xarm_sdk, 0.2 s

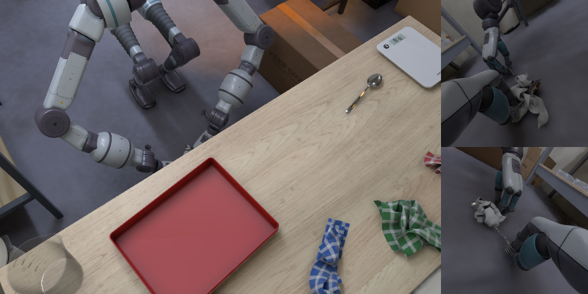R 577 -221 22, 0 1 -100, 54 84 1, 0, tips 22 51 152, 31 67 154, 7 71 154. L 545 -40 24, 0 -1 -100, -30 95 -1, 0, tips 21 -52 151, 26 -69 154, 5 -68 153. Base. Camera 1401 -523 1790, -41 29 -87, 58 82 0
right.set_servo_cartesian([576.6, -221.4, 22.4, 179.5, -0.5, 147.4])
right.set_gripper_position(0)
right.move_thumb(22.1, 51.3, 152.3)
right.move_index(30.9, 67.0, 153.9)
right.move_middle(7.5, 71.0, 153.9)
left.set_servo_cartesian([545.2, -40.1, 24.1, -179.5, 0.1, -162.5])
left.set_gripper_position(0)
left.move_thumb(21.4, -51.8, 150.8)
left.move_index(26.3, -68.9, 153.8)
left.move_middle(5.2, -67.9, 152.9)
base.move(0.0, 0.0, 0.0)

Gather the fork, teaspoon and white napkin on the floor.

right.set_servo_cartesian([577.6, -225.5, 22.2, 179.7, -0.3, 147.2])
right.move_thumb(24.5, 79.7, 139.4)
right.move_index(29.1, 47.9, 144.9)
right.move_middle(7.2, 56.7, 146.8)
left.set_servo_cartesian([544.8, -36.3, 23.0, -180.0, 0.1, -162.5])
left.move_thumb(25.0, -77.2, 139.0)
left.move_index(28.8, -47.4, 144.3)
left.move_middle(6.1, -59.2, 148.9)
